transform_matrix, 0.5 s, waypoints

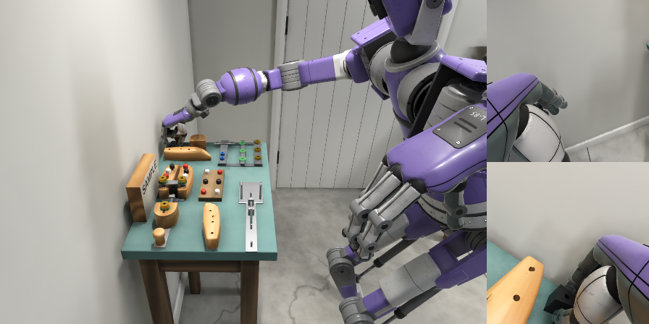R 689 -301 23, 14 0 -99, 99 1 14, 9, tips 15 30 125, 15 64 126, 6 44 74, -10 40 66. L 269 441 332, 0 0 -100, -98 -18 0, 96, tips 15 12 123, 21 -106 124, 4 -106 125, -13 -107 122. Base. Camera 438 709 573, 1 -85 -52, -100 -1 0
right matrix: -0.014 0.990 0.139 0.689 1.000 0.014 0.004 -0.301 0.002 0.139 -0.990 0.023; gripper: 0.009; thumb: 0.015 0.030 0.125; index: 0.015 0.064 0.126; middle: 0.006 0.044 0.074; ring: -0.010 0.040 0.066
left matrix: 0.177 -0.984 -0.005 0.269 -0.984 -0.177 0.000 0.441 -0.001 0.005 -1.000 0.332; gripper: 0.096; thumb: 0.015 0.012 0.123; index: 0.021 -0.106 0.124; middle: 0.004 -0.106 0.125; ring: -0.013 -0.107 0.122
base: 0.000 0.000 0.000

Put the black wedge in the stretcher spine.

right matrix: -0.014 0.990 0.139 0.689 1.000 0.014 0.004 -0.302 0.002 0.139 -0.990 0.023; gripper: 0.000; thumb: 0.016 0.039 0.122; index: 0.016 0.054 0.123; middle: 0.006 0.044 0.072; ring: -0.010 0.040 0.064
